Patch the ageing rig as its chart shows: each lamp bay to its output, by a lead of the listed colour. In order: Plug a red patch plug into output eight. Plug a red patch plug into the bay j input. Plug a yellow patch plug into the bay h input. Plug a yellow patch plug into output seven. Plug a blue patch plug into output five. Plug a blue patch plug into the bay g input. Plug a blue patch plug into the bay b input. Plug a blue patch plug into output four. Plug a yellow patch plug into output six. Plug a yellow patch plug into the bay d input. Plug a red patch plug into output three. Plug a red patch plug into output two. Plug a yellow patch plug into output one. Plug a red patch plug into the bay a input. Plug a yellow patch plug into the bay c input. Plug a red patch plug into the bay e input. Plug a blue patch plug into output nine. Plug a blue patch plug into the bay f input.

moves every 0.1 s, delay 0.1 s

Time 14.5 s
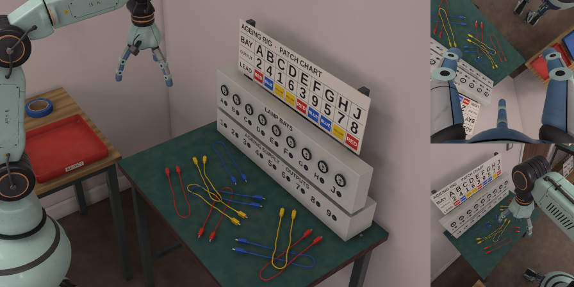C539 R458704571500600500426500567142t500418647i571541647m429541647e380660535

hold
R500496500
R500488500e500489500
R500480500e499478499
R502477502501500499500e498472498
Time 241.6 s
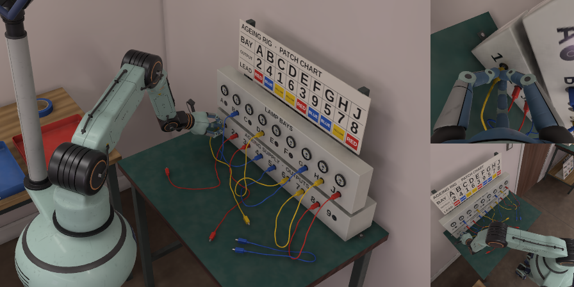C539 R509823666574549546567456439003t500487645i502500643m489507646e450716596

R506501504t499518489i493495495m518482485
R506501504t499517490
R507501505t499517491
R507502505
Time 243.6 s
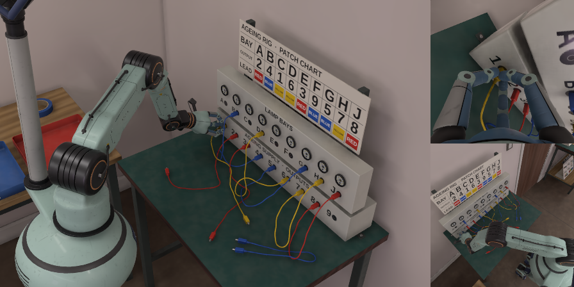C539 R510823667574549546567456439005t500485645i502500642m489509646e450717596

R501500500i503501501m498501500
Rt500501500i508505502m498500500
Rt500500501i509506503m498500501
R499500500t500499501i509506503m498500500
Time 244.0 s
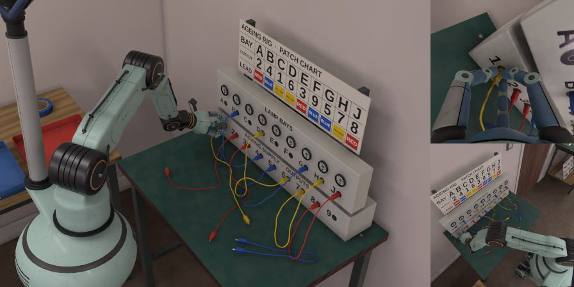C539 R510823667574549546567456439013t500483646i508504643m486510646e450717596

R498500499
R498500498m499500500
Ri502501501
R499500500m499500500
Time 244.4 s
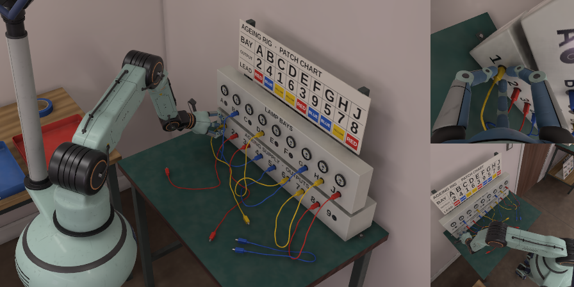C539 R510823667574549546567457439020t500482646i515508646m485510646e450717596

hold
Ri501501500
R496498497t500498500i502502500m498500500
R486493490
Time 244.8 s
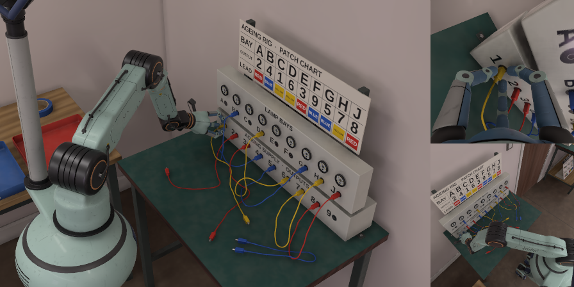C539 R509823667574549546567456439021t500482647i516509646m484510646e450717596

R478489484499497499500
R478488480495491498500
R479491476491484498500
R477492467489478498500
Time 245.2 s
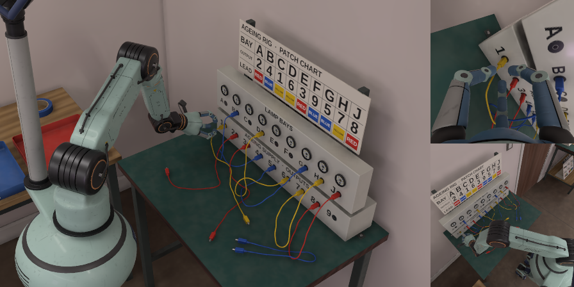C539 R500819660570550551571452448025t500480647i518511646m482510646e447709595

R474494458488475499500
R471496450487474501500
R470498444487473503500
R471500444489474504500
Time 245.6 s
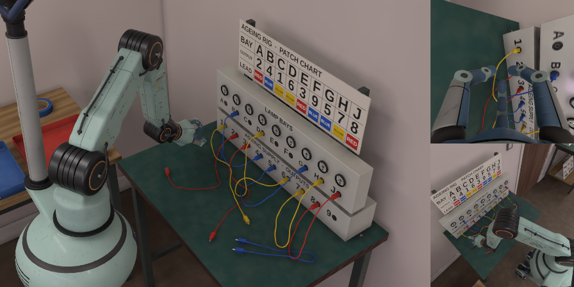C539 R487817641548560564583446487025t500480647i518511646m482510646e451695586

R471503444491476506500
R470506445493477508500
R471510447494477510500
R472515454496476511500
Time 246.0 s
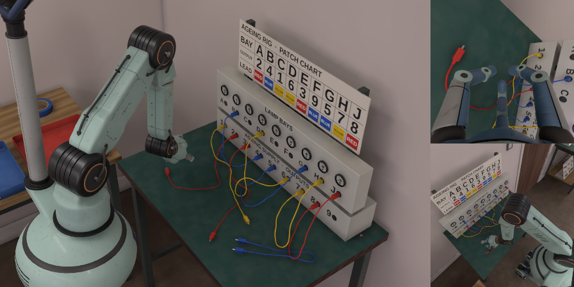C539 R473818617519571568586455523025t500480647i518511646m482510646e461686574

R476520468498477510500
R485523491500482506500
R492521505501487503500
R496513506501493502500
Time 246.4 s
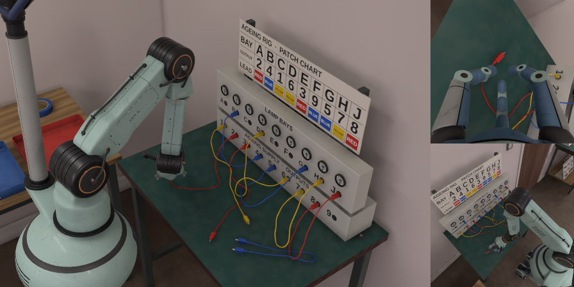C539 R463827608491573568580465549025t500480647i518511646m482510646e473692568

hold
hold
hold
R498510508
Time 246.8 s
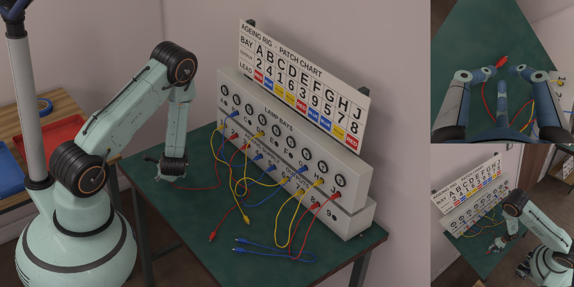C539 R462829609487572568578465551025t500480647i518511646m482510646e475696569

R495519517
R494518519
R495513517
R497510511
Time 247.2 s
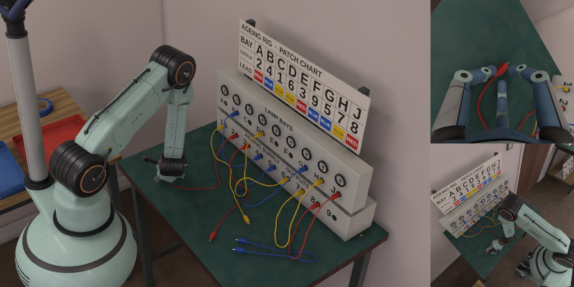C539 R460835615487572568578466552025t500480647i518511646m482510646e474702574

R500508505
R501508503m499500501
R501508503t500501502i496497500m502498501
R501507503500500499500
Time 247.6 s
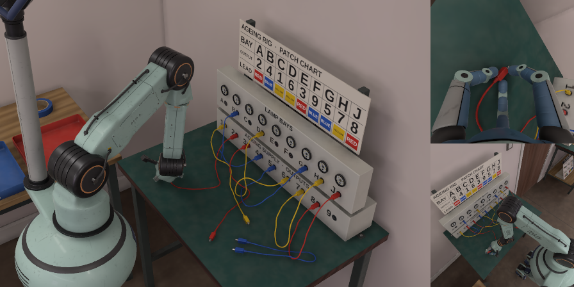C539 R459837617486572568579466552022t500483644i517511646m484511646e473704577

Ri496497500m502496500
Rt500501502i496498500m502496500
Ri496498500m502496500
R503506504t500495502i496498500m498498500
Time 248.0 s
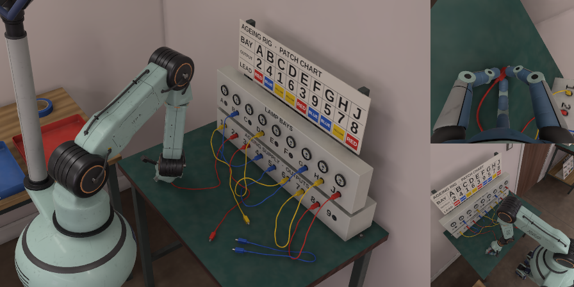C539 R459837616486572568578466552013t500487645i513507647m487510646e473704577

Ri496497500
Ri496497500
Rt500497502i499499499m499498500
Rt500500501i494497496m504496498
Rt500502500i493497496m506495497
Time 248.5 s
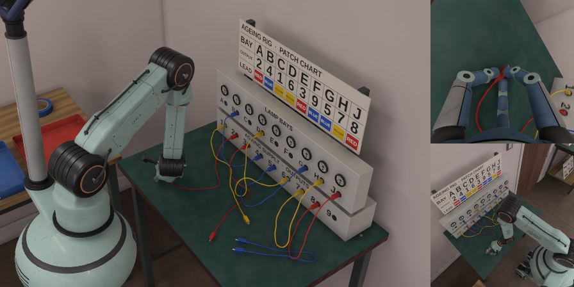C539 R460837617486572568578466552012t500486644i510505647m487509646e473705577

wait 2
R502503502
R502500502
R501495502t500502499i492496496
R500490501t500504498m506495496
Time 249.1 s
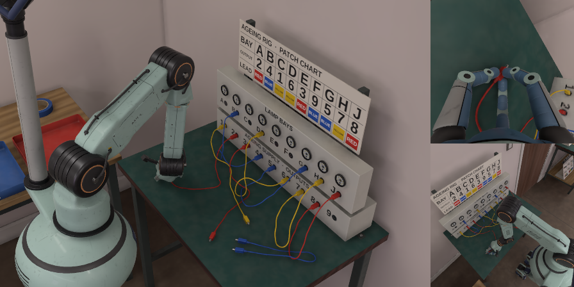C539 R460836617487572568578465552009t500485645i507504645m488508645e473704577

R500485500t500506497i497498498m507495496
R500483500t500505498i501500500m505495497
R500489500i501500501
R500496500i501500501
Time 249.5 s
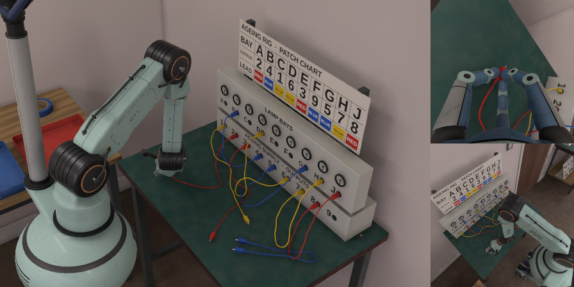C539 R460830617487572568578465552007t500486645i505503644m489508645e471698575

hold
hold
R500486500500503499500t500506498i498498499m506493497
R501471503500507498500t500510495i494495496m511490493
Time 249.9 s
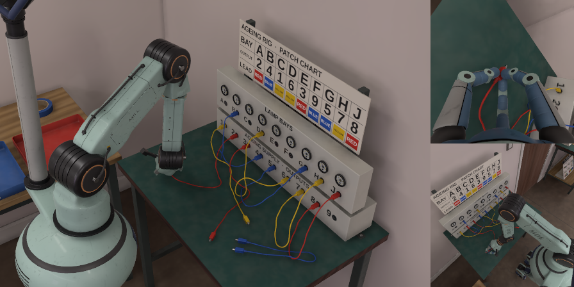C539 R460829617488572568579465551007t500486645i506503645m489508645e470697574

R507464511501514495500i493495495m511489492
R513464522502520492500t499511495i493496496m512488492
R521466533504524490500t499512494m513488491
R528468541507527490500t499514493i492495495m515486489
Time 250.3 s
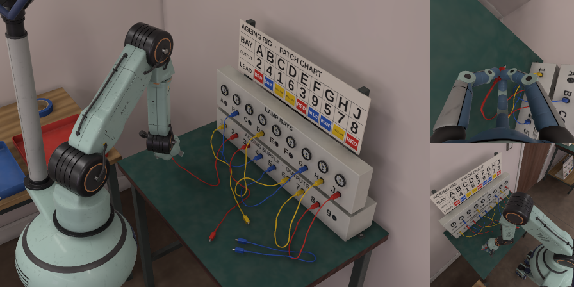C539 R465814624511571570585457531005t500487645i504501644m489508645e459684573

R532473544509529492500t499515492i490494494m517485488
R535476547510531494500t499516491i490494493m518484486
R535481545510530497500t499516491
R534485543511530499500t499516491i491495494m517484486
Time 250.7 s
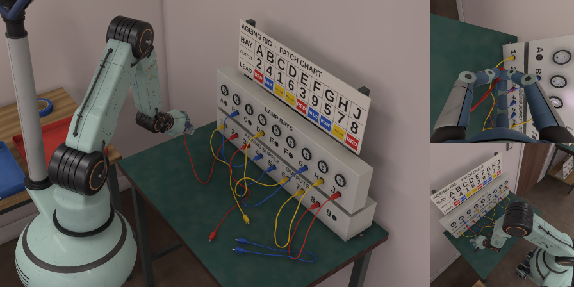C539 R481802644547559566584447488004t500487645i503501644m489508645e447680577

R531490537511529500500
R529493531511526502500
R526496525509519503500t499516491i492495495m517483486
R525498521506513502500t499516490
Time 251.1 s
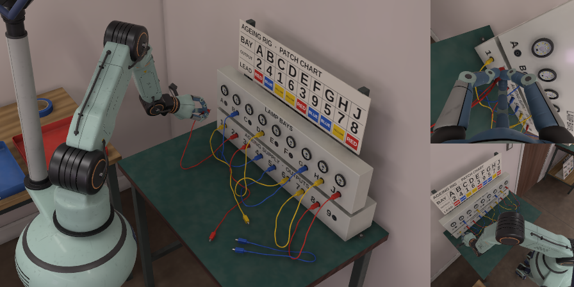C539 R496797658569551551572454448004t500487645i503501644m489508645e442687585

R523500518503507501500t499517490m517482486
R520501514t499517490i493496496
R512500507t499516491
Rt499514492i497498498m514483488
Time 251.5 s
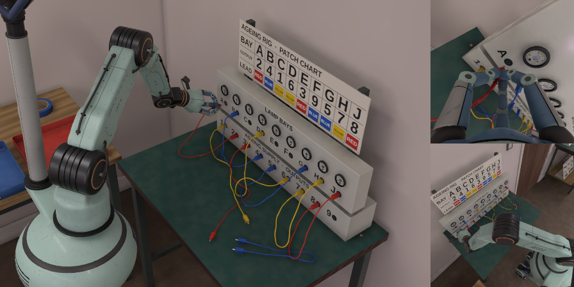C539 R505797665573551546568457440003t500487645i503501644m489507645e445693588

Rt499512494i500499500m512485490
Rt499512493
R500500501501500499500t499513493i499500500
R502500501502500497500t499513493
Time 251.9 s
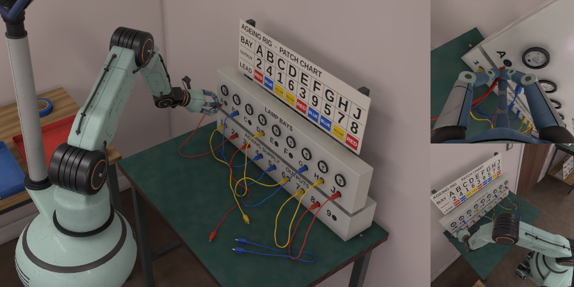C539 R505797665573550546568457440004t500487645i504501644m489507645e445694588

R503500501503499495500
R503500501
R503500501
R503500502
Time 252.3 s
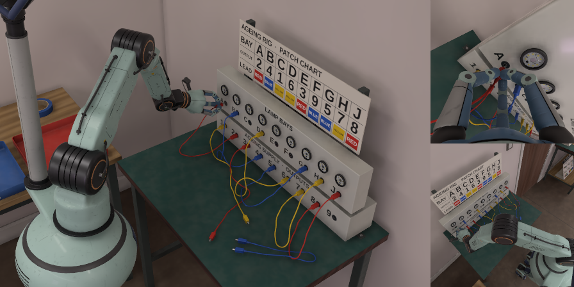C539 R507797665575545548566455440004t500487645i504501644m489507646e446695589

R503500502
R503500502
R503500502
R503500502
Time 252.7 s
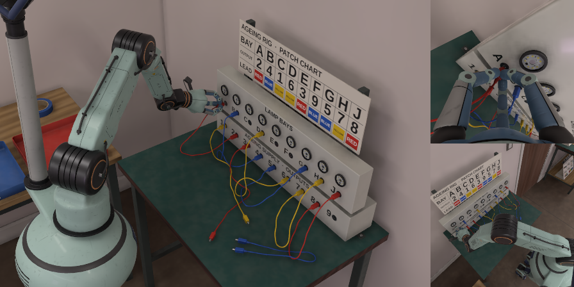C539 R508797666575545548566455440004t500487645i504501644m489507645e446696589

R504500503t499514492i498499499m513484489
R505500503t499515491i497498498m515483487
R505500503t499517490i495497497m517482486
Rt499517490
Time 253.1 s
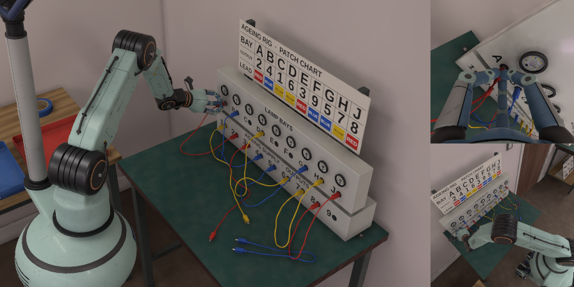C539 R508797667575546548566455440004t500487645i503501644m489507645e447697589

Rt499516491
R502500502t499516491i496497498
R501500501t499516490i497497498
Rt498516491
Rt498517490i497498498
Rt498517490
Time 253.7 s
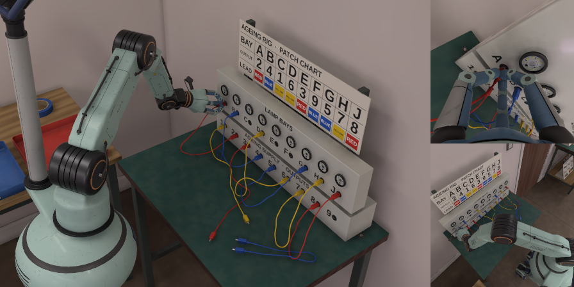C539 R508797667575546548566455440004t500487645i503501644m489507645e447697589

Rt498517490m516481485
Rt499513493i498498499m514488490
Rt500504498i499499500m505495497
Rt500499500i501501500m499500500
Rt500497500i503502500m497501500
Rt500497500i504502500m497501500
hold
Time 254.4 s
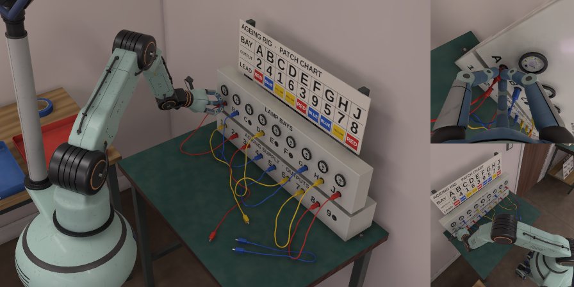C539 R509797667575545548566455440009t500484645i505502644m486508646e447697589

hold
Rt500500501i508505501
Rt500499501i508506502m499500501
R498499499i507505502m499501501
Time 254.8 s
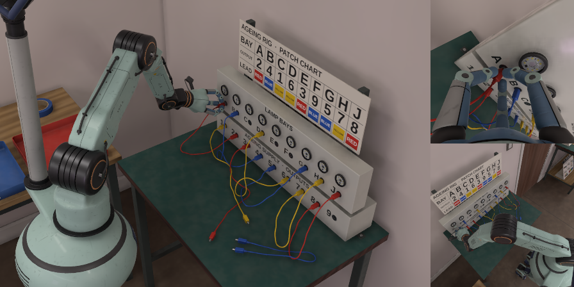C539 R509797667575545548566455440015t500483646i511505645m485509646e447697589

R497499498
Rt500499501i502502501
hold
Rm499500500
Ri501500500
R500501500
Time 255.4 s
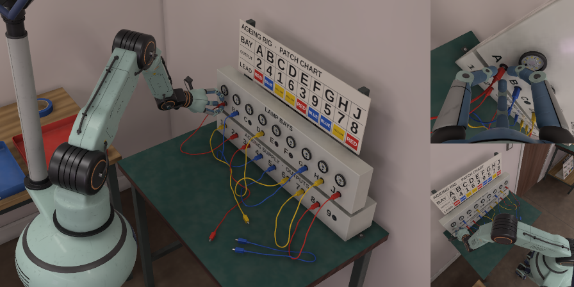C539 R508797666575545548566455440021t500481647i516509647m484510647e447696589

R502506500501499499500
R504509501
R503507501501499499500
hold
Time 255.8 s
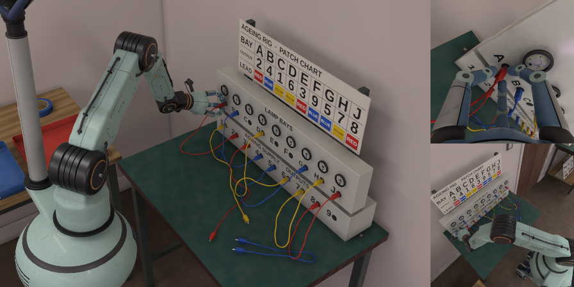C539 R509799667575544550566455440022t500481647i516509647m483510647e447698590

hold
Rt500506500i496498500m504498500
hold
Rt500506500i496498500m504497500
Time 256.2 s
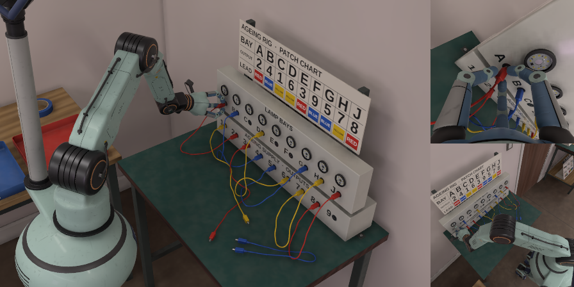C539 R509800667575544550566455440018t500484647i515508647m485509647e448699590

Rt500500499i495497500m502499500
Ri498499500m500500499
Rt500508496i493496495m508495495
Rt500515493i487492491m515491491
Rt500514494
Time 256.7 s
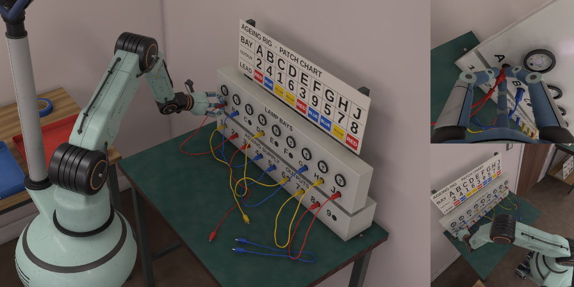C539 R509800667575543550566455440011t500487646i511506646m487508646e448699590

Rm514490492
hold
Rt500511495i488493493m513489492
hold
Rt500513494i486492492m514488491
Rt500516491i482489488m519486487
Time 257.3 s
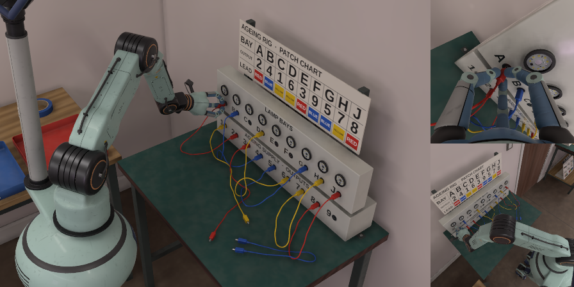C539 R509800667575543550566455440010t500488646i511506646m488508646e448699590

R500499501499504500500t500522486i475486481m526482480
R500498502499507500500t500523486m526481479
R501499502500505500500i475486481
R502500502t500522487
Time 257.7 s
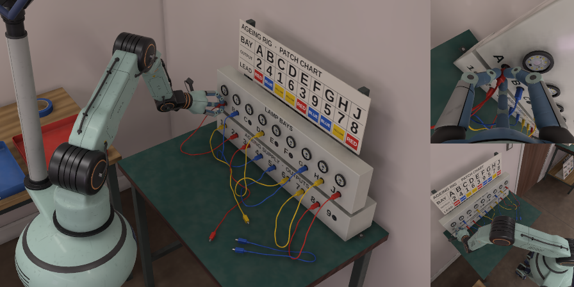C539 R509799667578544546563455437008t500489646i509506645m489508646e446699591

R504500502
R505500503
R506501504
R506501504
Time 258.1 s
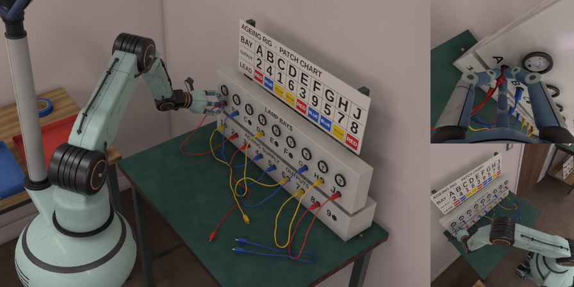C539 R509799668578543545562455436008t500489646i508505645m488508646e446700591

R506501504i478487483m526480479
R507501504
R507502504
R508502504
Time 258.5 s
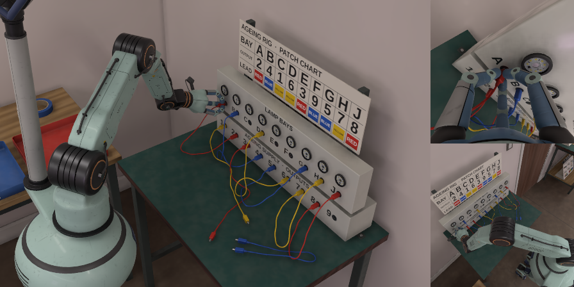C539 R510799668578543545562455436007t500489646i508505644m488507646e446700591

hold
R505502503
R501502501t500522486i477487482m527484479
R498501498
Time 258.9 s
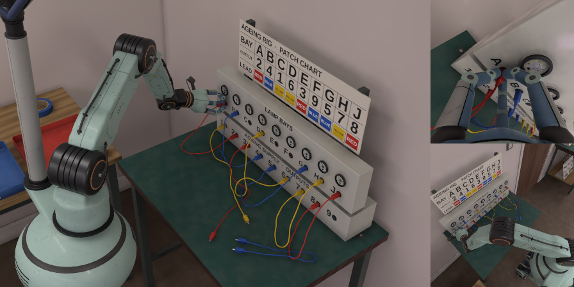C539 R510799668578543545562455436007t500489646i508505644m488508646e447701591

R499501499
R501501500
hold
hold
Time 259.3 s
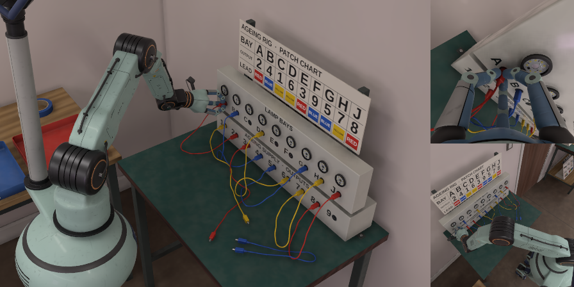C539 R510799668578543545562455436007t500489646i508505644m489509646e447700591

Rt500512494i488493492m514490491
Rt500499500i499500500m500499500
Rt500498500i502501500m498501500
Rt500496500i504502500m497502500
Rm497501500
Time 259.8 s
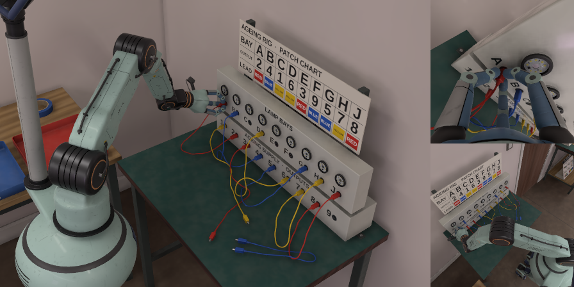C539 R510799668578543545562455436010t500487646i509505645m487510646e447700591

Rm498501500
R501500501i503502501m500499500
Rm501500500
R500500500
R499500499i504503502
hold
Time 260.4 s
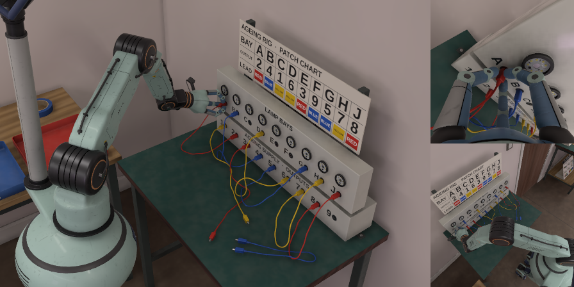C539 R510799668578543545562455436014t500484646i510506644m486511646e447700591

R499499499
Ri503502501
R500500500
hold
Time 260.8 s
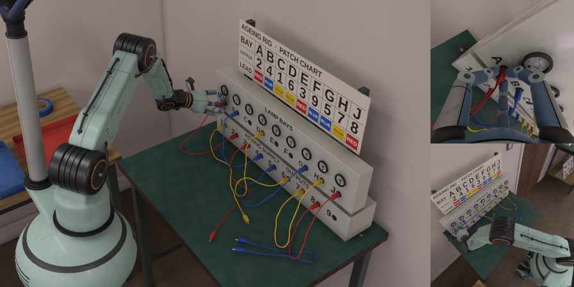C539 R510799668578543545562455436016t500484646i513508645m486511646e446700591

R495497497t500497500i505503501m498500500
R485492490t500496500i507504502m497500500
R480486481501503502500i504502501
R481482473501509505500i501500500
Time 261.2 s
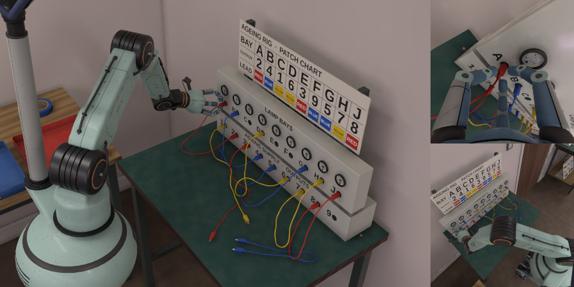C539 R506797665578544545562455436023t500481646i518511646m484511646e445697590

R488483464501515506500i499499500m499500500
R498490454500520507500
R506498447499523508500
R511505445499523508500
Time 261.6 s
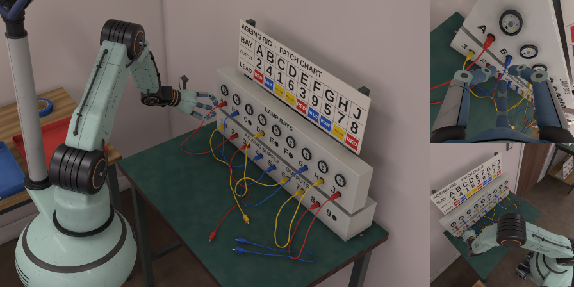C539 R502791647582550527549462422024t500480646i518510646m483511646e440686585

R514509445499524507500
R516512446498525507500
R517515446498526507500
R518517447499526506500
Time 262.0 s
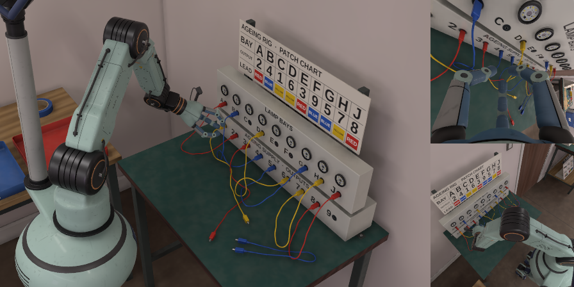C539 R508795622580559497523465409024t500480646i517510646m483511646e443683581

R519519448499527506500
R519520449500528506500
R520523449501530506500
R520524452501530506500
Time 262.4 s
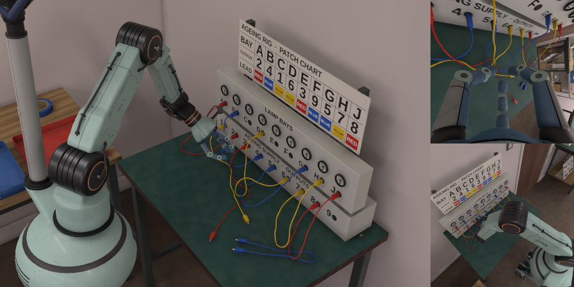C539 R515803599568566467489465407024t500480646i517510646m483511646e452686579

R519526454502530505500
R518527458503529505500
R517527463503527504500
R515527469504526504500
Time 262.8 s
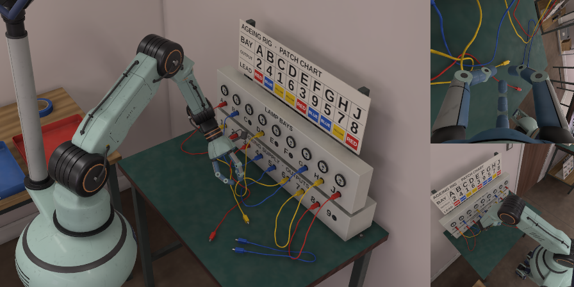C539 R522815578542572445452466419024t500480646i517510646m483511646e466694576

R511527475504522503500
R509526480503516502500
R506520486502509501500
hold
